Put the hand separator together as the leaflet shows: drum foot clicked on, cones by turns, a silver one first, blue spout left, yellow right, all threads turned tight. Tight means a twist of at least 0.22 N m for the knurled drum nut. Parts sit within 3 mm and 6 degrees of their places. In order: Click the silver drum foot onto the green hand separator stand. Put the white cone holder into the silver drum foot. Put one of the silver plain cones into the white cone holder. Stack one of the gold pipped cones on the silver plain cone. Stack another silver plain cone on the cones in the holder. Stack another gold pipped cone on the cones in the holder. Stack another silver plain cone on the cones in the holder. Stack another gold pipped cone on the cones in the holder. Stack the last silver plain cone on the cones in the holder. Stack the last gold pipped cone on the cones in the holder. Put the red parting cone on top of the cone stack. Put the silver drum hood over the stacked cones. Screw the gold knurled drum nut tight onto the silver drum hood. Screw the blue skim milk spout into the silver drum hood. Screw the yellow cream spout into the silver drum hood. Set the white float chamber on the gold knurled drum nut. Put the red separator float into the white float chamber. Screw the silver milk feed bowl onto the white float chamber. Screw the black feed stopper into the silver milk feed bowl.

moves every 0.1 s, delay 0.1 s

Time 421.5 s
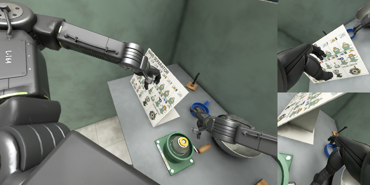C551 R570634311500600500510500599080t513469590i518610590m504610591r488603592l473598578e620560241 L515593341500600500425500434046t513490604i520431606m505431605r492466555l482468550e424529327 E528550

R505503505i500497502m500500501
R512508514500499500500t500504504i500496503m500499501
R522515526500497500500t500502502i500499501m500497502
R531521536500496500500t500503503m500498501
R536524543501496500500t500499500e489504522
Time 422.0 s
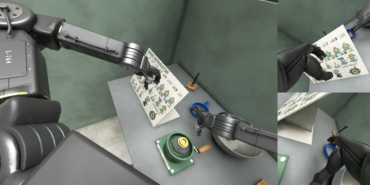C551 R574637316500600500509500600080t513472592i518606593m504609592r490607591l475603573e620561242 L515593341500600500425500434046t513490604i520431606m505431605r492466555l482468550e424529327 E528550

R538525545501496500500t499500500i500499501e485502529
R538525545501496500500t500503502i500497502m500499501
R538524544501496500500t500500499i500499500m499500500
R532519537501497499500t500500499i500501499m500499501e479511528
R524513529502497499500i500502499e482514521
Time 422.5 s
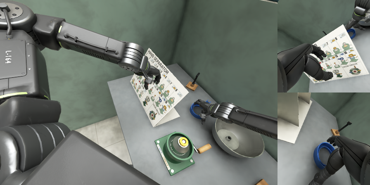C551 R591649335499600498502502600080t513474594i518604594m503607593r490607591l475603573e613562254 L515593340500600500425500434046t513490604i520431606m505431605r492466555l482468550e424529327 E528550

R514507517e489513510
hold
R503500501
hold
hold
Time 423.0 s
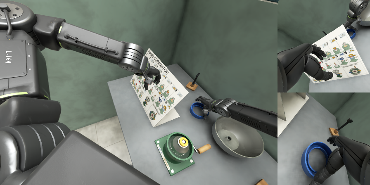C551 R597653343500600500499500600080t513473592i518606593m504607594r490607591l475603573e608566259 L515594340500600500425500434046t513490604i520431606m505431605r492466555l482468550e424529327 E528550

R499501501
R499504502
R499508502
R499511500
R499512499
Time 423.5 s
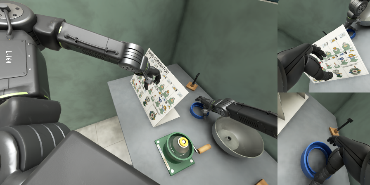C551 R597654344500600500499500600080t513473592i518606593m504607594r490607591l475603573e607567260 L515594340500600500425500434046t513490604i520431606m505431605r492466555l482468550e424529327 E528550

R499511499
R499508499
hold
hold
hold
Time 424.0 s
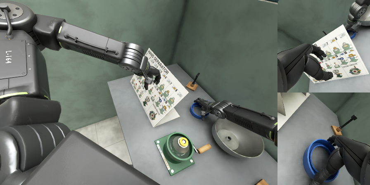C551 R597659344500600500499500600080t513473592i518606593m504607594r490607591l475603573e605570261 L515594340500600500425500434046t513490604i520431606m505431605r492466555l482468550e424529327 E528550

hold
hold
R500499498
R500499497
hold
R499499498
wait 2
R498498499t500503503i500494504m500495504r500494504l501495505
R498498499500499500500t500508507i500489508m500489508r500489508l501491509
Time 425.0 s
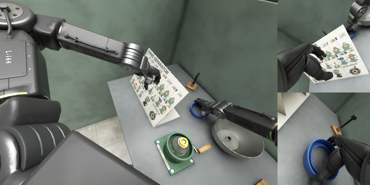C551 R597659344500600500499500600080t513473592i518606593m504607594r490607591l475603573e605570261 L515594340500600500425500434046t513490604i520431606m505431605r492466555l482468550e424529327 E528550

Rt500510507i500493505r500492506l501496504
Rt500506505i500499501m500495504r500495503l501496504
Rt500500499i500497501m500500499r500499500l500496503
Rt500502500i500495502r500498501
R499500498t500503500i500494503m500499499r500499500
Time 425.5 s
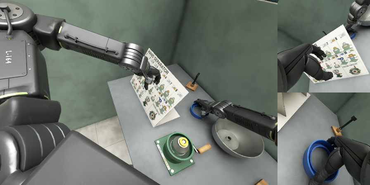C551 R597658344500600500498500600080t513477597i518601597m503600600r489599597l476595581e605570261 L515594340500600500425500434046t513490604i520431606m505431605r492466555l482468550e424529327 E528550

Rt500505502i500493503m500496501l500499501
Rt499505502i500494503m500495502r500499501l500498502
Ri500493503r500499501
Rr500498501
R499498498t498501501r500496501
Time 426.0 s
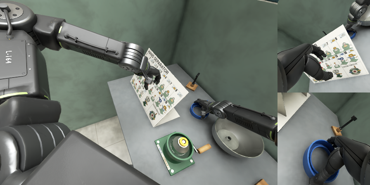C551 R597658344500600500498500600080t513481598i518599598m503600600r489599598l476591584e606570261 L515594340500600500425500434046t513490604i520431606m505431605r492466555l482468550e424529327 E528550

R499489498e505499495
R498476497500499500500
R497460494500497500500r501499501
R495449490500495500500
R492444483500493500500
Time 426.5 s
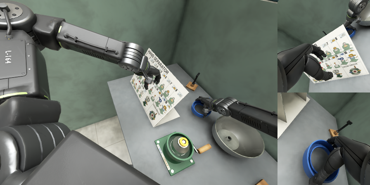C551 R596649343500600500496500600080t513480598i518599598m503599600r490598598l476590584e609566258 L515593340500600500425500434046t513490604i520431606m505431605r492466555l482468550e424529327 E528550

R487444476500491500500t498501500r500496501e520462475
R483448468500489500500
R480452462499487500500
R477458457499486501500
R475463453499484501500t497501500r501498501
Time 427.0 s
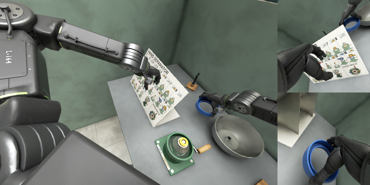C551 R590626331501600501481499598080t513480598i518598599m503599600r489597598l476590584e618551246 L515594340500600500425500434046t513490604i520431606m505431605r492466555l482468550e424529327 E528550

R473468450499482501500e512483464
R472472449499480501500e509484466
R471476449499479500500e507487468
R470480450499479500500
R470483453499478501500t499501500i499494503m501495502r500496502
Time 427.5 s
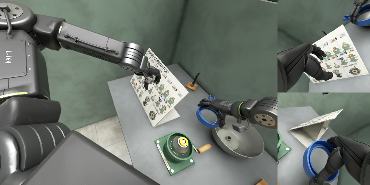C551 R578612310501600501454499589080t512480598i518598599m503599600r490598598l476590584e624543230 L515593341500600500425500434046t513490604i520431606m505431605r492466555l482468550e424529327 E528550

R471486455499478501500
R471488458499478501500
R471491460499478500500
R470493463499478500500e500498493
R470496466499478500500e500497498
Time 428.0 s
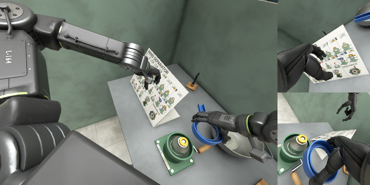C551 R566607291501600501427500568080t513479597i518598599m504598601r490597599l476590584e625543219 L515594341500600500425500434046t513490604i520431606m505431605r492466555l482468550e424529327 E528550

R468499471499478501500
R466502476499478501500
R466506487499479501500
R468510497499480500500
R476512503499484500500i500495502m500496501r501496502
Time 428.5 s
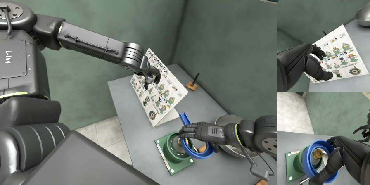C551 R552607281500600500409500540080t513479597i518598599m504598601r490597599l476590584e625542223 L515593341500600500425500434046t513490604i520431606m505431605r492466555l482468550e424529328 E528550

R484511505500489501500
R492507502
R497503500r500494502
hold
hold
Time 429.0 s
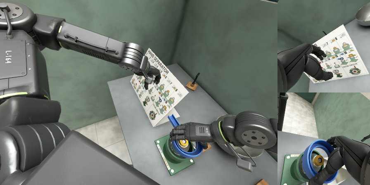C551 R546611282500600500404500528080t513479597i518598599m504598601r490596599l476590584e623544233 L515593341500600500425500434046t513490604i520431606m505431605r492466555l482468550e424529327 E528550

hold
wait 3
R501500499
hold
hold
hold
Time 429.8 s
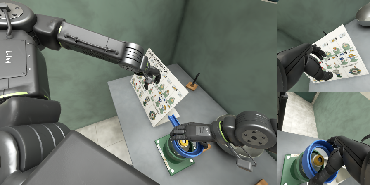C551 R547611283500600500404500528080t513479597i518598599m504598601r489596599l476590584e623544233 L515593341500600500425500434046t513490604i520431606m505431605r492466555l482468550e424529327 E528550

R498501502502499499500
R496503504503499499500
R496509503503499499500e497501509
R498515501e497502509
R499520500t496502500r501495502e498507508
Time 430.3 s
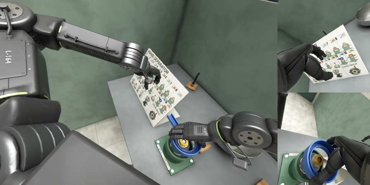C551 R546613284501600503404500527080t513479597i518598599m504598601r489596599l476590584e623544234 L515593341500600500425500434046t513490604i520431606m505431605r492466555l482468550e424529327 E528550

R500523499
R500524498
R500523498
R499519499
R499514499
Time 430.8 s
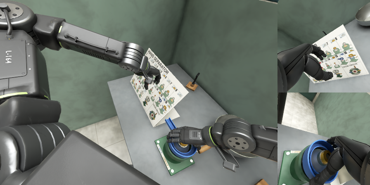C551 R546624284501600503404500527080t512480597i518598599m504598601r490597599l476590584e622549237 L515593341500600500425500434046t513490604i520431606m505431605r492466555l482468550e424529327 E528550

R500509499
hold
R500502498t498501501
hold
hold
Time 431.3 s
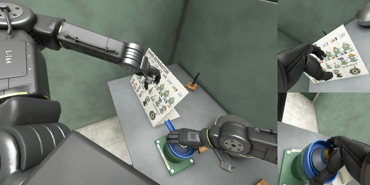C551 R546627284501600503404500527080t512479597i518598599m504598601r490597599l476590584e622551238 L515593341500600500425500434046t513490604i520431606m505431605r492466555l482468550e424529327 E528550

hold
Rt499501500i500498501m500498501r500497501 L505494496
R500500499500499499500t500501500i500501500m500501500r500501500 L511488492
Rt500499499i500501499m500501499r500501499l500501499 L518481487
R500498499t499498499i500501499m500501499r500502499l500502498 L523478484
R500489499500501500500t498497498i500501499m500502498r500502499l500503497 L521479485
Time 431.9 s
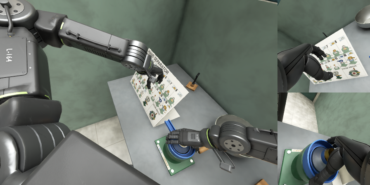C551 R546628284501600503404500527080t513479597i518600598m504600600r490598598l476590584e622551238 L519590339500600500425500434046t513490604i520431606m505431605r492466555l482468550e427527328 E528550

R502477499500503500500t499497498i500502498m500503498r500502498l499505496 L516484489
R514467499500508500500t500495496i500506496m500507495r500507494l500510492 L508490493
R527464498500513500500t501496497i500505496m500505495l498512489e510482460
R543470498499517501500r500506495e510489448
R554480498499518501500m500501499e508497443
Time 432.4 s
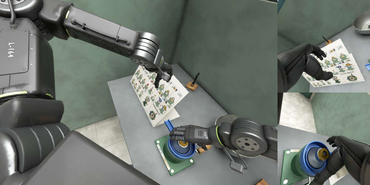C551 R551617284501600503406500535080t512473593i518605594m504606595r489604593l476597579e624546230 L525584334500600500425500434046t513490604i520431606m505431605r492466555l482468550e434522328 E528550

R561489498499519500500e505504443
R564496498499519500500l500502498e502506447
R564501498499520500500
R564504498499520500500
R564506498499520499500
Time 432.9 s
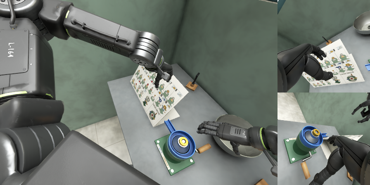C551 R577612284500600502420499561080t513472592i518606593m504607594r489607591l475602574e626547206 L525584335500600500425500434046t513490604i520431606m505431605r492466555l482468550e433522329 E528550

R564508498499520499500
R564511498499520499500
R564513498499520500500
R562516498500519499500
R558518498500518499500
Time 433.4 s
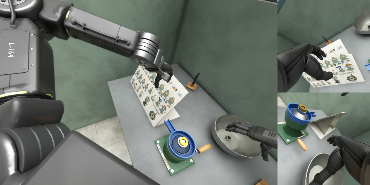C551 R606616283500600500443500582080t513472592i518606593m504607594r489607591l475602573e624551194 L525584335500600500425500434046t513490604i520431606m505431605r492466555l482468550e433522329 E528550

R545518498500515499500
R531516498500511499500
R516510499500507499500
hold
R501501500
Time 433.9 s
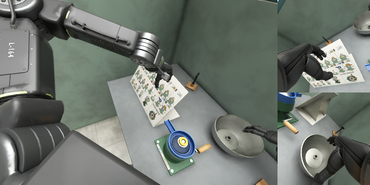C551 R624623283500600500461499592080t513472592i518606593m504607594r489607591l475602573e624553194 L525584335500600500425500434046t513490604i520431606m505431605r492466555l482468550e433522329 E528550

hold
R499500499
hold
hold
R498499499
hold
R498499500
R498499500
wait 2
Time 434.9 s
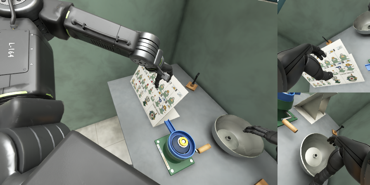C551 R624624283500600500462500593080t513472592i518606593m504607594r489607591l475602573e624553194 L525584335500600500425500434046t513490604i520431606m505431605r492466555l482468550e433522329 E528550

B499501498
B498504490
L499499499 B496508480
B493512469
B491516460
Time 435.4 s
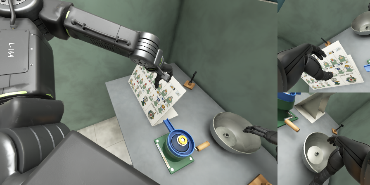C551 R624624282500600500462500592080t513472592i518606593m504607594r489607591l475602573e624553195 L525584334500600500425500434046t513490604i520431606m505431605r492466555l482468550e432522328 E528550

B489519451
B488522442
B487525435
B486528429
B485530425
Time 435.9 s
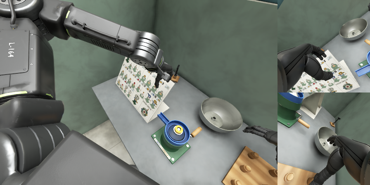C551 R624624283500600500462500593080t513472592i518606593m504607594r489607591l475602573e626553197 L525584335500600500425500434046t513490604i520431606m505431605r492466555l482468550e432522327 E528550

B484531422
B484531421
B484531421
B484531422
B485530425
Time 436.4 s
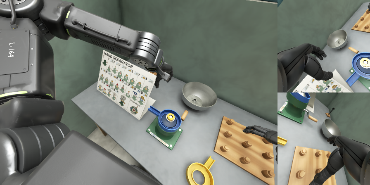C551 R624624283500600500462500593080t513472592i518606593m504607594r489607591l475602573e626553198 L525584335500600500425500434046t513490604i520431606m505431605r492466555l482468550e432522327 E528550

B486528429
B486525435
B487523442
B490520450
B492516459
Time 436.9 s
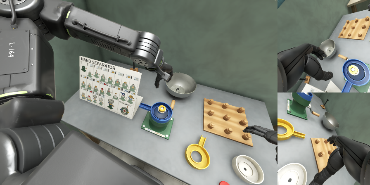C551 R624624283500600500462500593080t513472592i518606593m504607594r489607591l475602573e626553197 L525584335500600500425500434046t513490604i520431606m505431605r492466555l482468550e433522328 E528550

B493512469
B495508480
B498504490
hold
hold
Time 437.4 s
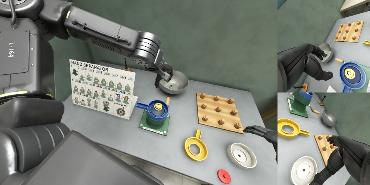C551 R625624283500600500462500593080t513472592i518606593m504607594r489607591l475602573e624553194 L525584335500600500425500434046t513490604i520431606m505431605r492466555l482468550e434522329 E528550

hold
hold
hold
Lt500502501i500496500m500499500
Lt500514500i499484497m500490499r500501505l501500502
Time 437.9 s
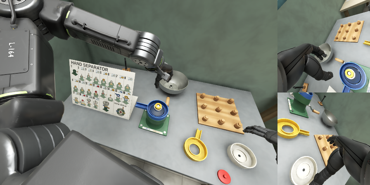C551 R624624283500600500462500593080t513472592i518606593m504607594r489607591l475602573e624553194 L525584334500600500425500434046t513490604i520431606m505431605r492466555l482468550e434522329 E528550

Lt500528495i498471492m500479497r498488530l500498518
Lt499534488i498469489m499465489r495456541l496475537
Lt500529484i498473486m498467486r495426527l492440528
Lt499516489r498437507l491432506
Lt501507493r502465493l493449485
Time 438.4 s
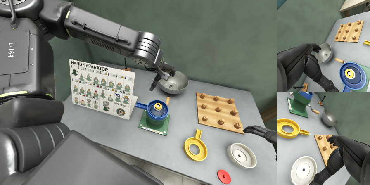C551 R624624283500600500462500593080t513472592i518606593m504607594r489607591l475602573e624553194 L525584335500600500425500434081t512527593i518395593m504395595r487415598l477431589e434522329 E528550

Lr503485492l500481487
Lt501500500i500500501m500500501r502496499l502495495
L502505496500502500500t500498502i500501501m500500501
L508512490500504500500t500492505i500505503m500503501
L515523483500507500500t500498502i500504503m500503503
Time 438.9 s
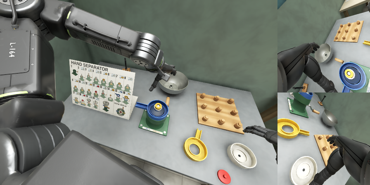C551 R624624283500600500462500593080t513472592i518606593m504607594r489607591l475602573e624553194 L526585334500600500424500435081t513530591i517391590m503390592r490392591l475397573e434522329 E528550

L522532476500509500500t500493504i500505503m500503501
L526539472500511500500t500503498i500498499m500499500
L528542469500512499500t500499501i500501501m500501501e543518512
L529543468500513499500t500490506i500506503m500504502e544522511
L529543468500513499500t500501499i500499500m500501500
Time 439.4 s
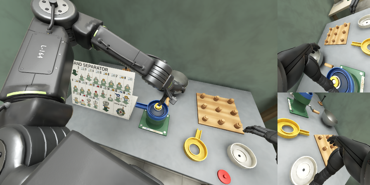C551 R624624283500600500462500593080t513472592i518606593m504607594r489607591l475602573e624553194 L537601323499600500415500447081t513526593i517394593m503392593r490393591l475397573e448528334 E528550

L529543469500513499500i500498499m500500501
L529543469500513499500t500507496m500498500
L529543469500512499500e543533500
L528543469500512499500
L528543468500513499500
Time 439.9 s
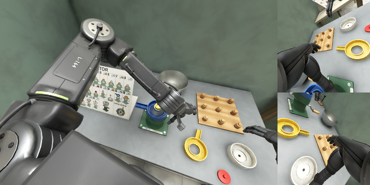C551 R624624283500600500462500593080t513472592i518606593m504607594r489607591l475602573e624553194 L550620309500600500406500465081t513527593i517394593m503393594r490393591l475397573e468541336 E528550

L528543468500513499500
L529543469500513499500e532549488
L529543470500512499500e525556486
L528542470500512499500e525552482
L527541471500512499500
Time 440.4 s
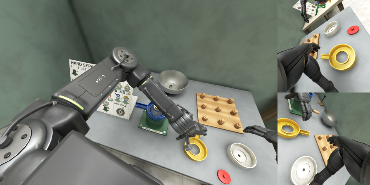C551 R624624283500600500462500593080t513472592i518606593m504607594r489607591l475602573e623553194 L564640295499600500401499484081t513528593i517394593m503393594r490393591l475397573e484560332 E528550

L523534475500510499500e523532480
L517525481500508499500e515529483
L510515489e507521489
Le502511495
hold
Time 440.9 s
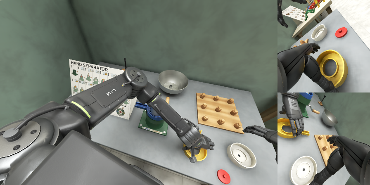C551 R624624283500600500462500593080t513472592i518606593m504607594r489607591l475602573e623553194 L573653286500600500400500497081t513528593i517394593m503393594r490393591l475397573e493575325 E528550

hold
hold
L498505499
L497511498
L496514499
L497513499
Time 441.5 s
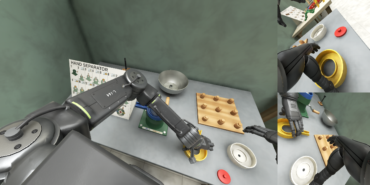C551 R624624283500600500462500593080t513472592i518606593m504607594r489607591l475602573e623553194 L573655286500600500400500497081t513528593i517394593m503393594r490393591l475397573e493577324 E528550

L498508500501501500500
L499504500
hold
hold
hold
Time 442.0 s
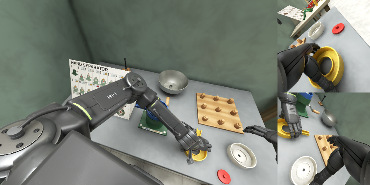C551 R624624283500600500462500593080t513472592i518606593m504607594r489607591l475602573e623553194 L572658286500600500400500498081t513528593i517394593m503393594r490393591l475397573e492580323 E528550

R499506499500503500500 L499499499500499500500t500497502i500503502m500504502r500503502l501503503
R500514498500507500500 L499498499t500492505i500509506m500509506r500509506l501508507
R501525497500513500500 L499498499500499500500t500491506i500506504m500505503r500506504l501505505
R502532497500517500500 L499499499t500497502i500501501m500500499r500504503
R503538497500520500500 Lt500496501i500500499m500499498
R504540497500521500500 Lt500497501
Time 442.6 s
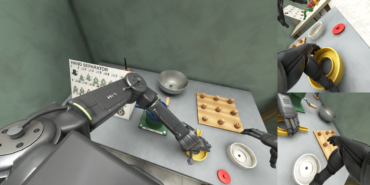C551 R625632282500600500475500597080t513472592i518606593m504607594r489607591l475602573e624554195 L572658286500600500400500497081t513522597i517398596m503398597r490399596l476403579e493580323 E528550

R504539496500520499500 Lt500496502i500504502m500502502r500503502l500502502
R502537497501519499500 Li500504503
R501530497501515500500 Lt500497502i500504503m500503502l500502502
R500521498501511500500 Lt500496502i500504502l500502502
R500511498 Lt500495502i500504502m500503501
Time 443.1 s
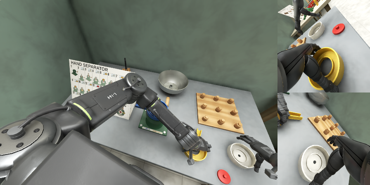C551 R627649281500600500505500600080t513472592i518606593m504607594r489607591l475602573e624558200 L572658286500600500400500497081t513521597i517400597m503399598r490401597l476405580e493580323 E528550

R499504499500503499500 L498498500l500502501
L498489500500502500500i500504502
L498478500500506500500t499496502m500503501
L497464502500512500500
L494454504500517500500
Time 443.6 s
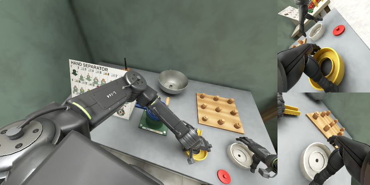C551 R627652280500600500510500599080t513472592i518606593m504607594r489607591l475602573e624561200 L572655286500600500400500499081t513520598i517401597m503400598r490401597l476407582e492577324 E528550

L489448507500521500500e492448517
L485447511500522500500e486448516
L481448515500523500500e478452516
L477451518499523500500e473457513
L473455521499523500500e469463512
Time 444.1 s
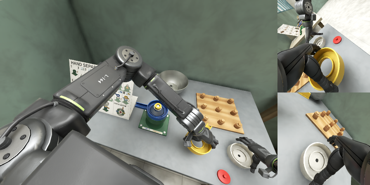C551 R627652280500600500510500599080t513472592i518606593m504607594r489607591l475602573e624561200 L567634290500600501404500530081t513520598i518401598m503400598r490401597l476407582e487557331 E528550

L471457524499523500500e462476512
L468462527500523500500
L465466528500523501500
L462470530499523501500
L460474532499523501500
